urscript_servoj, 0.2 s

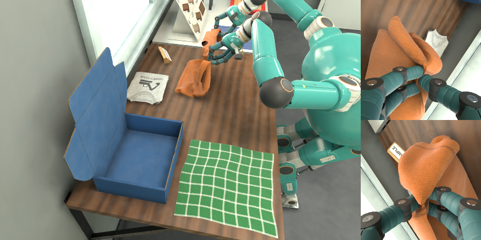R joints 138 69 -73 117 76 -89 -78, 571 -122 220, 67 1 -75, -69 39 -61, 0, tips 0 -7 143, 12 8 145, -12 8 144. L joints 131 68 -63 117 -106 95 101, 568 124 228, 67 -1 -74, 68 40 61, 0, tips 0 6 142, 12 -5 144, -12 -6 144. Torso joints 315. Base. Camera 514 1051 825, 13 -68 -72, -98 -20 1
servoj([2.4116, 1.2096, -1.2780, 2.0384, 1.3319, -1.5479, -1.3674]) # right
rq_move(255) # right
set_thumb([0.000, -0.007, 0.143]) # right
set_index([0.012, 0.008, 0.145]) # right
set_middle([-0.012, 0.008, 0.144]) # right
servoj([2.2936, 1.1822, -1.0982, 2.0428, -1.8499, 1.6557, 1.7567]) # left
rq_move(255) # left
set_thumb([0.000, 0.006, 0.142]) # left
set_index([0.012, -0.005, 0.144]) # left
set_middle([-0.012, -0.006, 0.144]) # left
set_torso([0.315])
set_base([0.000, 0.000, 0.0000])

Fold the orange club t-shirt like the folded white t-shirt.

servoj([2.3976, 1.2185, -1.2728, 2.0772, 1.3589, -1.5571, -1.3394]) # right
set_thumb([0.000, 0.018, 0.126]) # right
set_index([0.012, -0.012, 0.134]) # right
set_middle([-0.012, -0.011, 0.134]) # right
servoj([2.2773, 1.1894, -1.0911, 2.0802, -1.8118, 1.6696, 1.7872]) # left
set_thumb([0.000, -0.019, 0.126]) # left
set_index([0.012, 0.013, 0.134]) # left
set_middle([-0.012, 0.013, 0.134]) # left
set_base([0.000, 0.000, 0.0002])
